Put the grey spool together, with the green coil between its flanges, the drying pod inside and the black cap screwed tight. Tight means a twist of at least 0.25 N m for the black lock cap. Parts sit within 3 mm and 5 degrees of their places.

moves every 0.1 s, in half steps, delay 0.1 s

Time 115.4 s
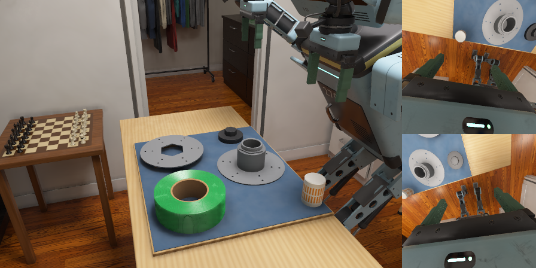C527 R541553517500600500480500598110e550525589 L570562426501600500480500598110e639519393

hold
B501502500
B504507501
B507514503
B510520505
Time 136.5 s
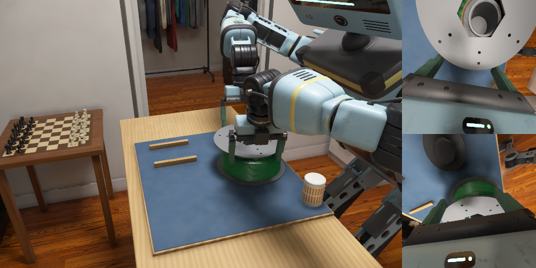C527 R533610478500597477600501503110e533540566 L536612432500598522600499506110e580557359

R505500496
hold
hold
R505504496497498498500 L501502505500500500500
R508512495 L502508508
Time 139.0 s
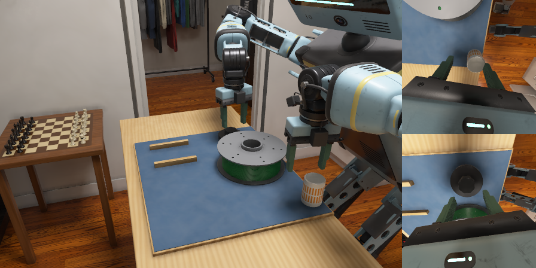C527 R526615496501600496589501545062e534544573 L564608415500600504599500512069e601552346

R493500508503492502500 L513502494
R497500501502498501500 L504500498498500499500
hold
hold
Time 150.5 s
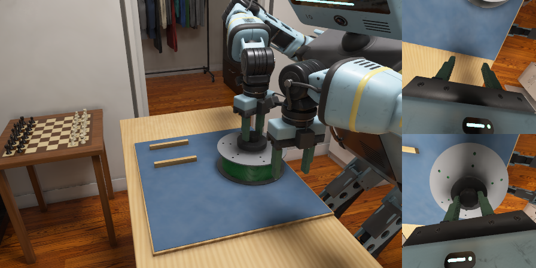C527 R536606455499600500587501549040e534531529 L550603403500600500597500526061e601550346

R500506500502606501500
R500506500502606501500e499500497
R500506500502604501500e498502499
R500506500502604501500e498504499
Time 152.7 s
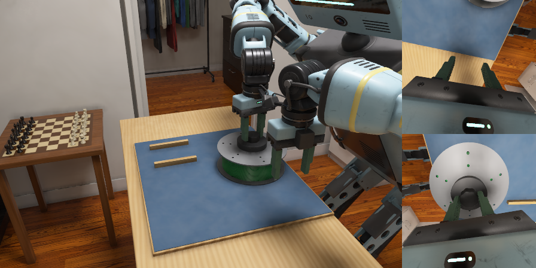C527 R536606455500600499410499456040e540523527 L550603402500600500597500526061e601550346

R498500499500500500513
hold
hold
hold
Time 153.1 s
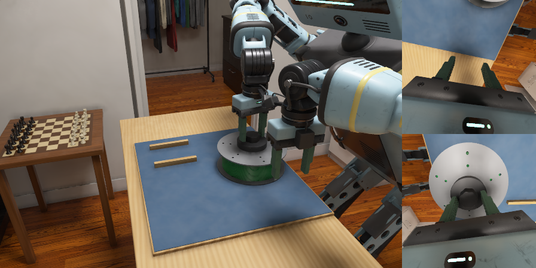C527 R536606455500600499410499456053e540523527 L550603403500600500597500526061e601550346

R502500501500496500500
R502502501501460498500e475532511
R502504501501420498500e451566519
R499504502500400500500
R499502502500396500500
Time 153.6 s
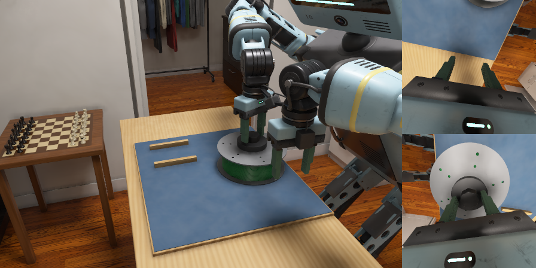C527 R536607455501600500427500431053e535530529 L550603402500600500597500526061e601550346

R500500500500394500500
R500500500500394500500
R500500500500396500500
R500500500500396500500
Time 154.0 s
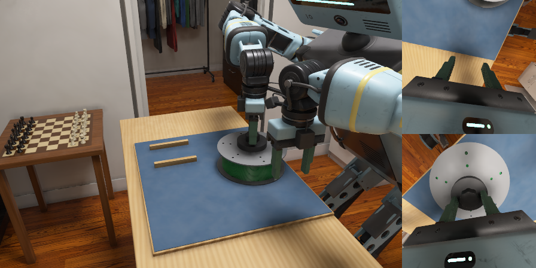C527 R536607455500600501498501400053e530538531 L550603402500600500597500526061e601550346

R500500500500394500500
R500500500500394500500
R500500500499396497500e493520500
R500500500499396497500
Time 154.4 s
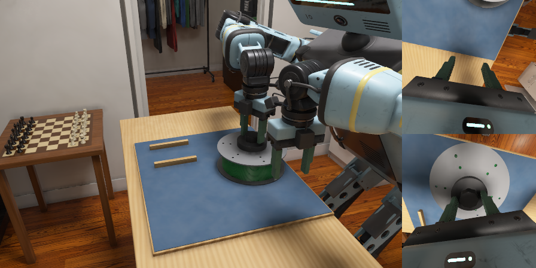C527 R536607455500600501570501429053e527544531 L550603403500600500597500526061e601550346

R500500500500394500500
R500500500500394500500
R500500500498394499500e495516501
R500500500498394499500
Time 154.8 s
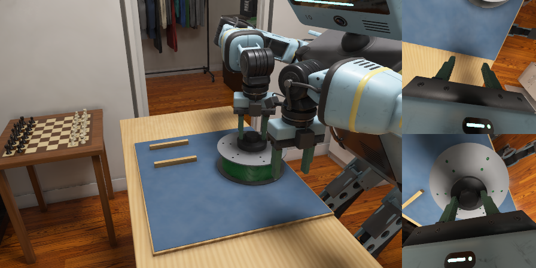C527 R536607455500600501600500500053e526549531 L550603403500600500597500526061e601550346

R500500500500396500500
R500500500500396500500e497514498
R498500499500394500500e499504497
R500498500500394500500
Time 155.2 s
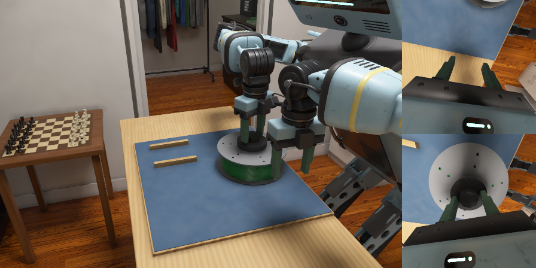C527 R536607455499600501570500571053e525552532 L550603403500600500597500526061e601550346

R501498498501396498500
R500500500501396498500e498512496
R500500500500394500500
R500500500500398500500
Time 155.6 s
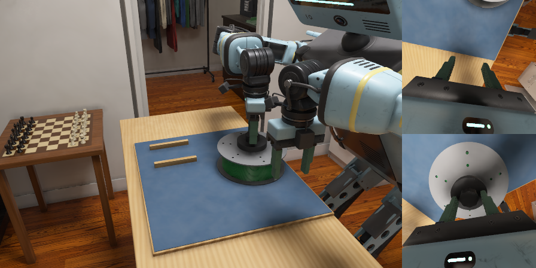C527 R536606455500600501499499600053e524554531 L550603403500600500597500526061e601550346

R500500500501434498500
hold
R500500500500496500500
R500500500500500500477
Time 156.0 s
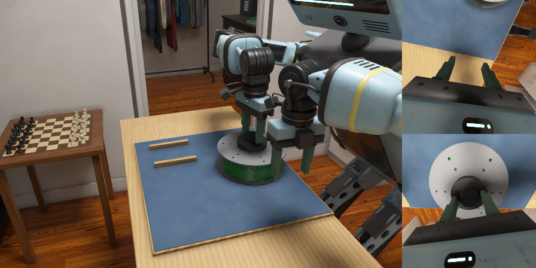C527 R536606455500600501451499587053e523557531 L550603403500600500597500526061e601550346

hold
hold
hold
R500500500500506500500
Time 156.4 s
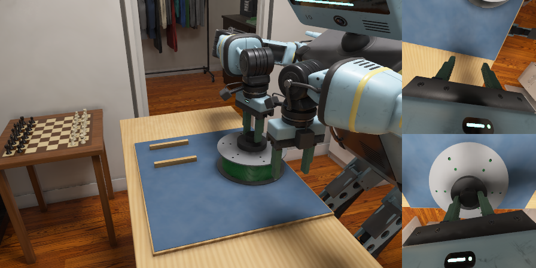C527 R536606455500600501451499587040e523557531 L550603403500600500597500526061e601550346

R500502500500542500500
R500502500499584502500
R500504500499606502500e504480500
R500504500500608500500
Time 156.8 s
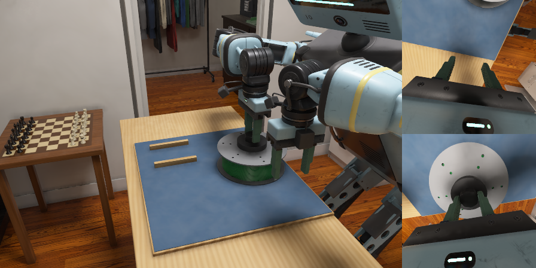C527 R536606455500600500481500598040e524556531 L550603403500600500597500526061e601550346

R500504500500610500500
R500504500502610501500
R500506500502610501500e507478497
R500506500502608501500
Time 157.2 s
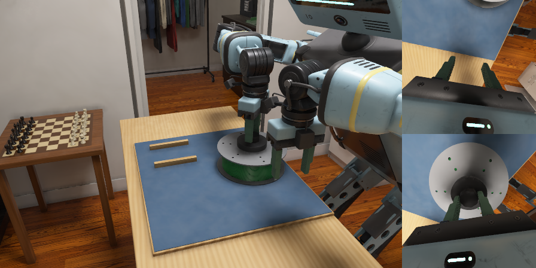C527 R536606455500600500560500580040e525552531 L550603403500600500597500526061e601550346

R500506500502608501500
R500506500502610501500
R500506500502610501500e508476498
R500506500502610501500
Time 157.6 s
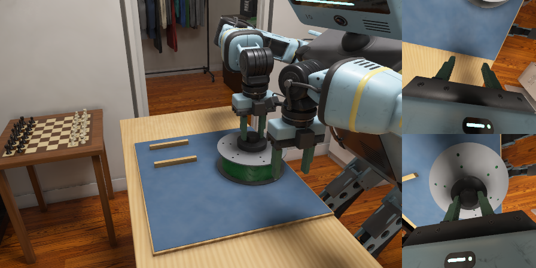C527 R536606455500600500599500511040e526548532 L550603403500600500597500526061e601550346

R500506500502610501500
R500506500502610501500
R500506500502610501500e513470494
R500506500502610501500
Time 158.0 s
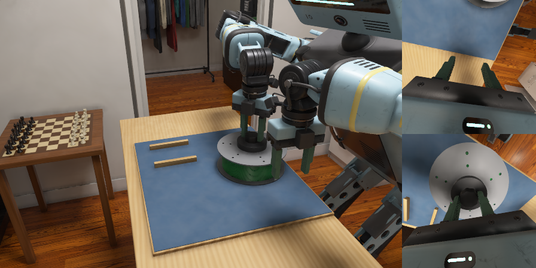C527 R536606455500600500575500434040e528543532 L550603403500600500597500526061e601550346

R500506500502608501500
R500506500502610501500
R500506500503610499500
R500506500503610499500e519468488
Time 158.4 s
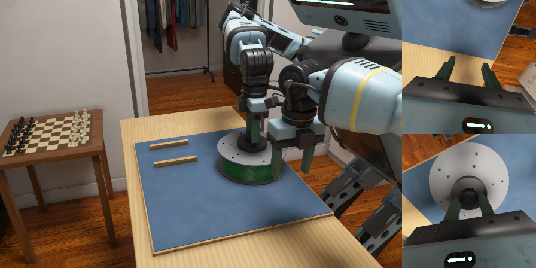C527 R536606455500600499502499400040e531536531 L550603403500600500597500526061e601550346

R499506502503608499500
R499506502503608499500
R499506502503610499500
R499506502503606499500
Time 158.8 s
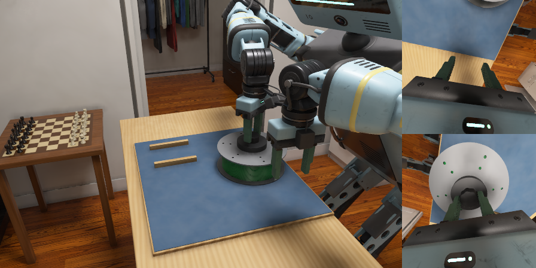C527 R536607455499600499428499430040e535529530 L550603402500600500597500526061e601550346

R499506502503568499500
R499506502503526499500
hold
hold
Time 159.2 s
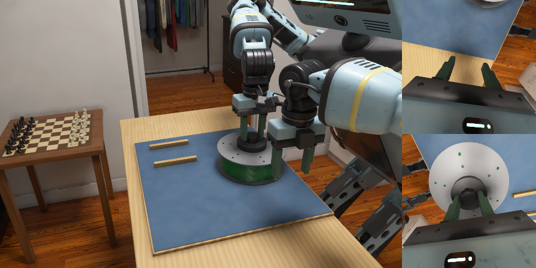C527 R536607455499600499403499475040e538525528 L550603402500600500597500526061e601550346

R500500500500500500500
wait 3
R500500500500500500513
hold
hold
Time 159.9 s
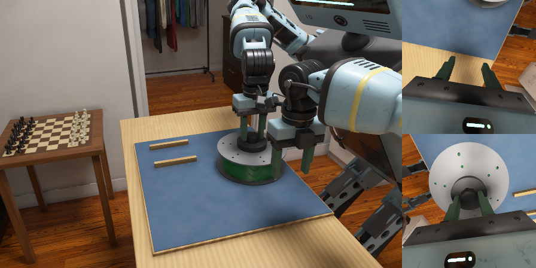C527 R536607455499600499403499476041e538525528 L550603403500600500597500526061e601550346

hold
R500500500500498500500
R500502500503464499500e477532507
R500504500504420498500
